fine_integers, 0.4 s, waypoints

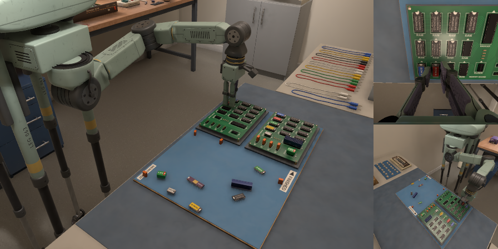R 625 345 51, 0 1 -100, -16 -99 -1, 22. Base. Camera 877 -584 585, -35 75 -56, 90 43 1
62495,34468,5122,-31255,2532,-7,2160,0,0,0

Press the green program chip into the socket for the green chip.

62701,34175,7002,-31262,2604,-1,2095,5,5,3
